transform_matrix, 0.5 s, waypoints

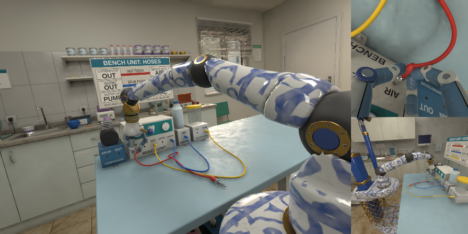R 696 174 56, 23 0 -97, -7 100 -1, 5, tips 0 -14 145, 5 8 142, -4 7 143. Base. Camera -29 306 299, 89 -43 -16, -45 -88 -12
matrix: -0.971 -0.069 0.231 0.696 -0.070 0.998 0.002 0.174 -0.231 -0.015 -0.973 0.056; gripper: 0.005; thumb: 0.000 -0.014 0.145; index: 0.005 0.008 0.142; middle: -0.004 0.007 0.143
base: 0.000 0.000 0.000

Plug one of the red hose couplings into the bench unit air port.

matrix: -0.960 -0.068 0.272 0.707 -0.070 0.998 0.001 0.174 -0.272 -0.018 -0.962 0.057; gripper: 0.042; thumb: 0.000 0.021 0.117; index: -0.028 -0.016 0.104; middle: 0.029 -0.017 0.103
